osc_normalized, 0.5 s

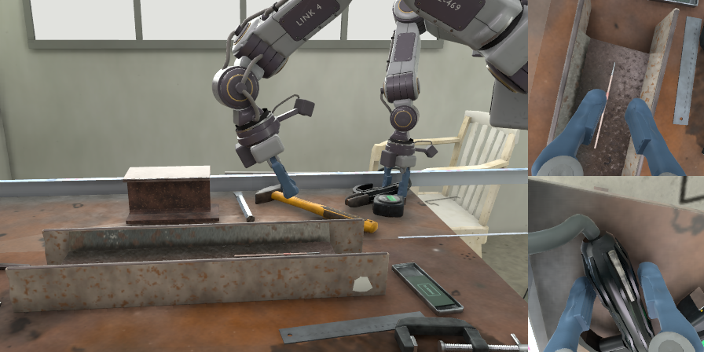R 270 -151 23, 4 6 -100, -81 59 0, 38. L 359 328 166, -40 -23 -89, -50 86 0, 18. Base. Camera 75 1022 423, 41 -86 -31, -90 -43 0

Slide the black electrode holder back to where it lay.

[-0.003, 0.000, 0.000, 0.000, 0.000, 0.000, 1.00, 0.000, 0.000, 0.000, 0.000, 0.000, 0.000, 0.50, 0.000, 0.000, 0.000]
